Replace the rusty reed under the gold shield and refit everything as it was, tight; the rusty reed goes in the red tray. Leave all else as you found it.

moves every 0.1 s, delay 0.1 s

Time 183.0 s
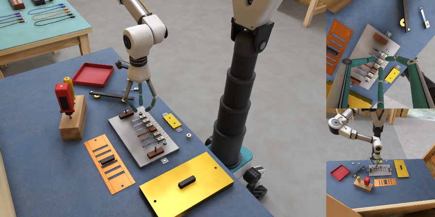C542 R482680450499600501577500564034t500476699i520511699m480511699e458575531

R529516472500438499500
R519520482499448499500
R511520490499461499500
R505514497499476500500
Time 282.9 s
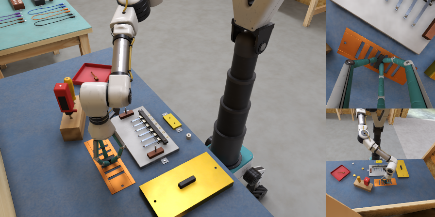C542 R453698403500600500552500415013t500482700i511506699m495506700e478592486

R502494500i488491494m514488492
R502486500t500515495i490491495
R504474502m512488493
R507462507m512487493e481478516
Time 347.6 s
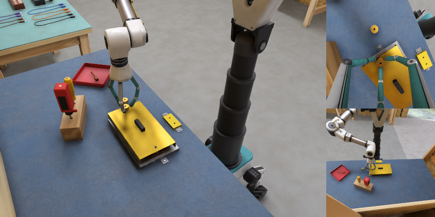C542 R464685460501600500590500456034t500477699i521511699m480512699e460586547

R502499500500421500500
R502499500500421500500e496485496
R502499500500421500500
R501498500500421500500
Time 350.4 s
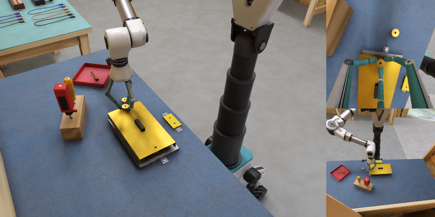C542 R463685460500600500600500505022t500482699i516507699m486509699e459583546

R501499500501578500500
R501499500500578500500e504512505
R501499499500579500500
R501499499500579500500
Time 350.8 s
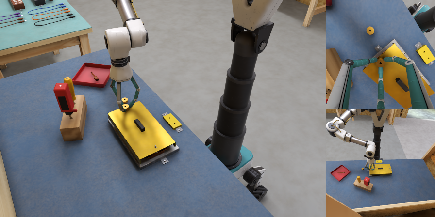C542 R464685460501600500569500428022t500482699i515508699m485509700e461588548

R501499500500579500500
R501499500500579500500e505513505
R501499500500579500500
R501499500500578500500
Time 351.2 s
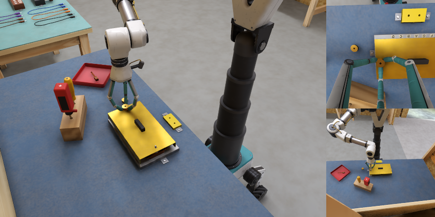C542 R464685460500600499478500402022t500482699i515508699m485509700e463593549

R502499500500578500500
R502499500500578500500t500506499i490498497m510493496e506514504
R502499500500579500500
R501499500500579500500
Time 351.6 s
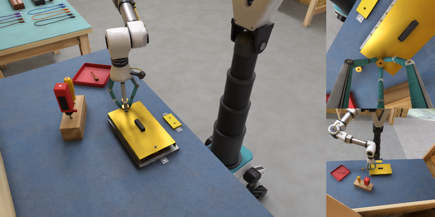C542 R464686460500600499417500444022t500483699i515508699m485510700e464597550

R501499500500579500500e507515503
R501499500500579500500
R502499500500578500500
R502499500500574500500e508515502
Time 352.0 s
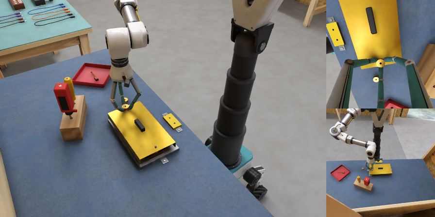C542 R463685460500600500404500527022t500483699i515508699m485510699e467602551

R502499500500554500500
R502499500500531500500
hold
hold
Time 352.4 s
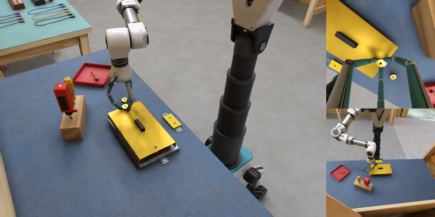C542 R463686460500600500442500582022t500483699i515508699m485510699e469606551

hold
hold
R502499500500495500500t500503499i494499498m505497498
R502499500500487500500t500499500i499500500m500499500
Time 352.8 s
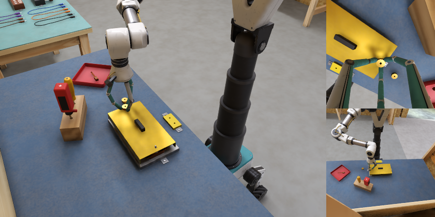C542 R463686460500600500443500582022t500483699i516508699m485510699e469606551

R502499500500467501500i501500500m499500500
R501499501500447501500t500498500i501500500m499501500
R501499500500431501500t500498500i502501500m498502500e492483500
R501498500500424500500t500497500i502501500m498502500
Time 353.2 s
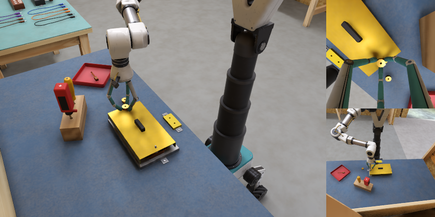C542 R464686460499600500417500555027t500481699i517510699m483511700e468605551

R501498499500422500500i503501500m498501500
R501498500500421500500t500498500i502501500m498501500
R501499500500421500500m498500500e492483498
R501499500500421500500i500501500
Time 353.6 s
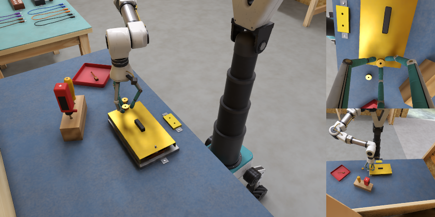C542 R464686460500600499404500473033t500477699i520511700m481512700e465599551

R501499500500421500500
R501499500500420500500
R502499500500420500500e493482497
R501498500500420501500
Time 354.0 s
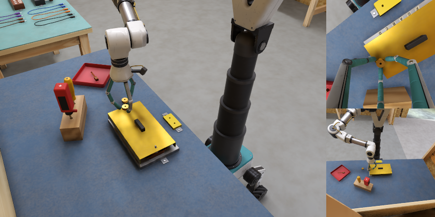C542 R464686460500600499459500409034t500477699i520512700m480512700e463594550

R501498500500421501500
R502499500500421500500
R502499500500421500500
R501498499500421500500e495485495
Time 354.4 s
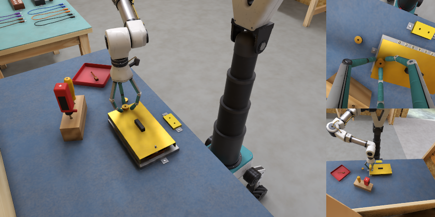C542 R464686460501600500544499410034t500477699i520512700m480512700e461589549

R501499500500420500500
R501498499500420500500
R501499500500420501500
R502499500500421501500e496485496
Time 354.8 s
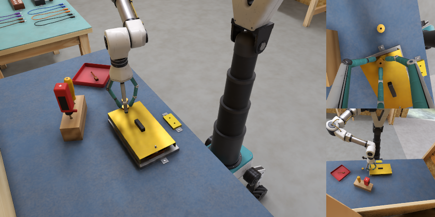C542 R463686460501600500599499488034t500477699i520512700m480512700e459584547

R502499500500421501500
R502498500500421500500
R502498500500421500500
R501498500500421500500
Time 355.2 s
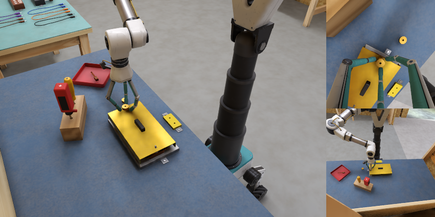C542 R464686460500600500580500560034t500477699i520512700m480512700e459580545

R502499500500420500500
R501499499500424500500e497486495
R502499500500445500500
R501499499500469500500
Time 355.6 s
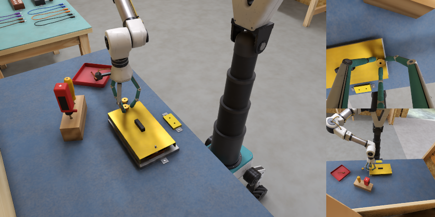C542 R464686460500600500507500600034t500477699i520512700m480512700e458577544

hold
hold
hold
hold
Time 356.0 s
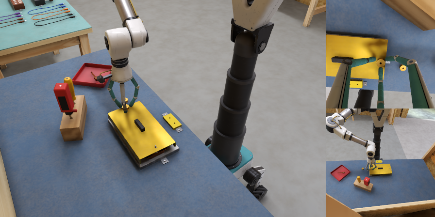C542 R463686460500600500489500599034t500477699i520512700m480512700e457575543

R502498500500503500500t500504500i496497500m505497500
R502498500500506500500
R502499500500508500500t500504500i495498500m505497500
R501499500500509501500t500504500i495498500m505497500
R501499500500509501500t500504500i499500499m501499499
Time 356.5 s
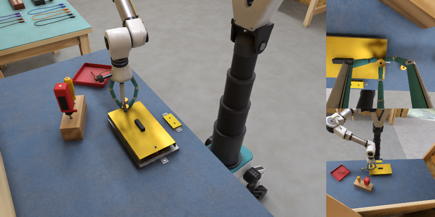C542 R464686460500600500495500600025t500481699i517509700m484509700e457575543

R501499500500513500500t500503499i494497498m506496498
R501499501500531500500t500507497i489494496m511493495
R501499501500551500500t500510496i484492494m515491494
R501499500500567500500
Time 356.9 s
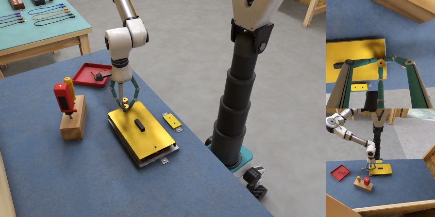C542 R464686460500600500510500600023t500482699i516508700m485509700e457576543

R501499500500575500500i486493495e503512506
R501499500500578500500m514493495
R501498500500579500500
R502499500500578500500
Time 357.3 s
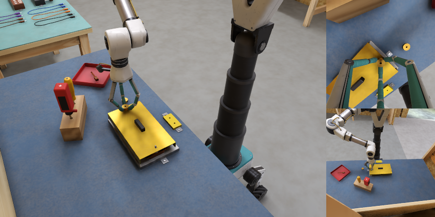C542 R463686460500600500576500565022t500483699i516508699m485508699e458580545

R502499501500578500500e503511505
R502499501501578500500
R502499501501579500500
R502499501500579500500
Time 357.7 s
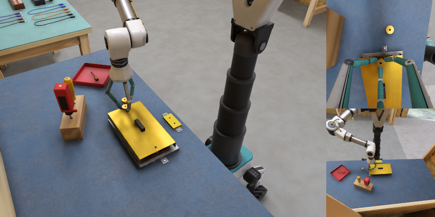C542 R463686460500600500596500474022t500483699i515508699m485508699e460585547

R502499500500579500500
R502499500500579500500e504512506
R502499500500578500500
R503499500500578500500
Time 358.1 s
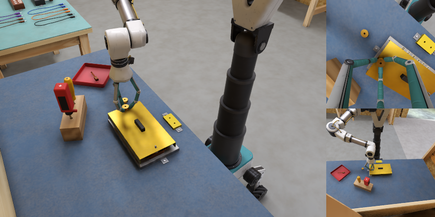C542 R463686460500600500542500409022t500483699i515508699m485508699e461589548

R503499500500578500500
R503499500500579500500e506514505
R502499500500579500500
R502499499500579500500
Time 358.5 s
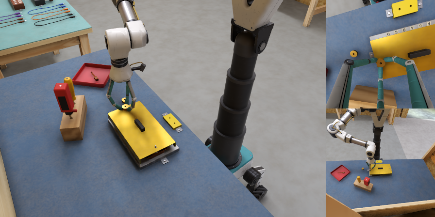C542 R463686460500600500468500405022t500483699i515508699m485508699e463593549

R502499499500578500500e506514504
R502499499500578500500
R502499499500578500500
R502499499500579500500
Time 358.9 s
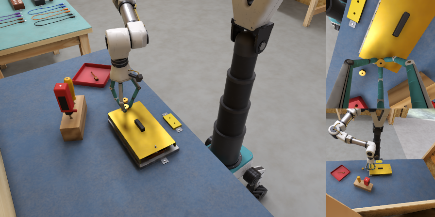C542 R463686460500600500407500463022t500483698i516508699m485508699e465598550

R502499499500579500500e508515503
R501499499500579500500
R501499499500575501500
R501499500500554501500
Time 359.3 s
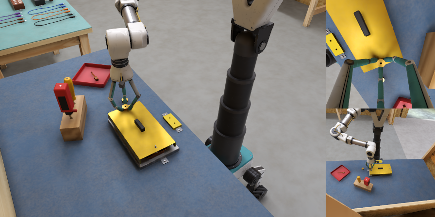C542 R464686460500600500412500547022t500483698i516508699m486509699e467603551

R501499500500531501500
hold
Ri485493495m515494495
hold
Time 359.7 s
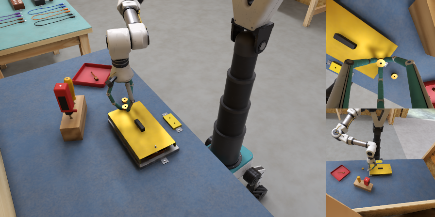C542 R464686460500600500444500583022t500483698i516508699m486508699e469607551

hold
R501499500500495500500t500505499i493496498m507496498
R501499500500487500500t500499500i500499500m500499500
R501499500500467500500i501500500m499500500e494489501
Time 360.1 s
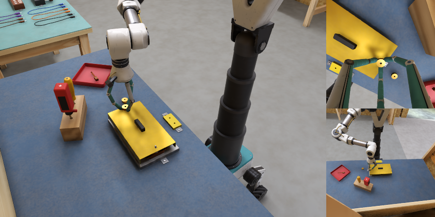C542 R464686460499600500442500581023t500482699i516509699m485508699e469607551

R501499500500447500500t500499500i501501500m499501500
R501498500500432500500t500498500i502501500m499502500
R501499500500425500500t500497500i502501500m499503500
R502499500500422500500e491482499
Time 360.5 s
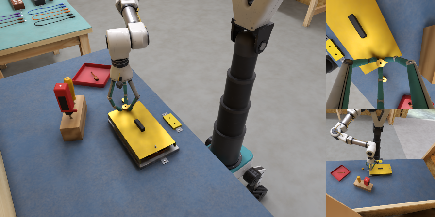C542 R463686460500600500407500538028t500480699i518510700m483510700e467603551

R502499500500421500500i502501500m497502500
R502498500500421500500t500499501
R501499500500421500500i501501500
R501498500500422500500t500499500e493483498
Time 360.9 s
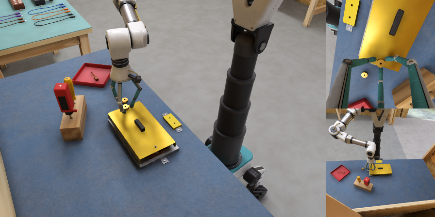C542 R464686460500600499417500444033t500478700i520511700m480512700e464597550

R501499500500422500500t500499500
R502499500500422500500
R501499500500421500500
R501499499500421500500e494484496
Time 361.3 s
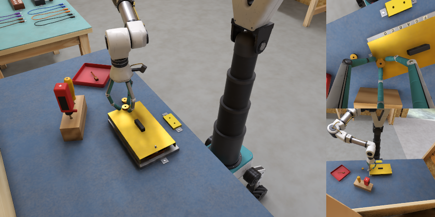C542 R464686460500600499478499403034t500477700i520511700m480512700e463593550

R501499500500421500500
R501498499500421500500
R502498500500421501500
R502499500500421501500e496486496
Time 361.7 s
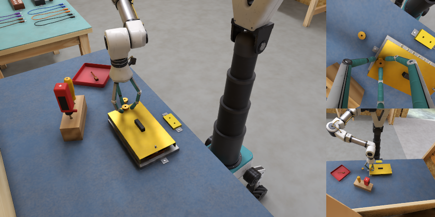C542 R463686460501600500560499420034t500477700i520511700m480512700e461588548

R502499500500422501500
R501499500500422500500
R501499500500422500500
R501499500500421500500e496486495
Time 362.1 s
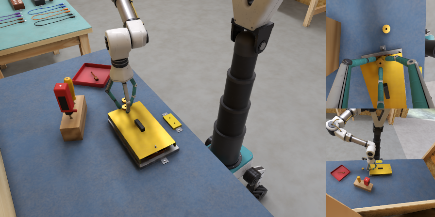C542 R464686460500600500600500494034t500477700i520512700m480512700e460584546

R502499500500421500500
R502498499500421500500
R502499500500421500500
R502499500500421500500e497486496
